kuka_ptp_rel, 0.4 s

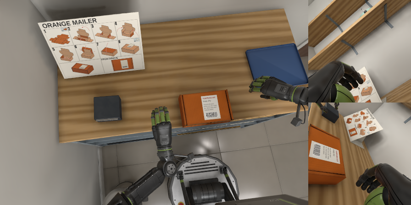R joints 80 55 -77 111 79 -49 0, 506 -128 167, 22 9 -97, 54 82 20, 40, tips 15 19 124, 21 74 125, 4 75 125, -12 75 122, -27 77 109. L joints 37 79 -77 133 126 65 -64, 465 285 152, 87 0 -50, -50 -1 -87, 40, tips 15 -19 124, 21 -74 125, 4 -74 125, -13 -75 121, -27 -77 109. Torso joints 436. Base. Camera 302 352 1026, 24 -4 -97, -11 -99 1

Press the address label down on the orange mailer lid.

END
